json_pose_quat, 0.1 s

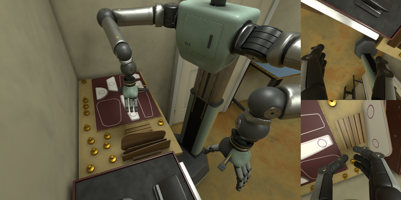R 439 -123 1047, 10 15 -98, 53 83 17, 13, tips 0 -16 145, 23 14 147, 0 15 146, -23 14 146. L 380 382 1116, -1 0 -100, 0 -100 0, 126, tips 0 76 145, 23 -74 147, 0 -74 147, -23 -74 147. Base. Camera 757 417 1676, -47 -57 -67, -78 63 2
{"right": {"position": [0.439, -0.123, 1.047], "rotation": [0.026, 0.281, 0.956, 0.084], "gripper": 0.013, "thumb": [0.000, -0.016, 0.145], "index": [0.023, 0.014, 0.147], "middle": [0.000, 0.015, 0.146], "ring": [-0.023, 0.014, 0.146]}, "left": {"position": [0.380, 0.382, 1.116], "rotation": [0.000, 1.000, 0.000, -0.004], "gripper": 0.126, "thumb": [0.000, 0.076, 0.145], "index": [0.023, -0.074, 0.147], "middle": [0.000, -0.074, 0.147], "ring": [-0.023, -0.074, 0.147]}, "base": [0.000, 0.000, 0.000]}

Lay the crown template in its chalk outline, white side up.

{"right": {"position": [0.451, -0.061, 1.043], "rotation": [0.025, 0.222, 0.968, 0.112], "thumb": [0.000, -0.016, 0.144], "index": [0.023, 0.014, 0.146], "middle": [0.000, 0.014, 0.146]}, "left": {"position": [0.380, 0.382, 1.115]}}
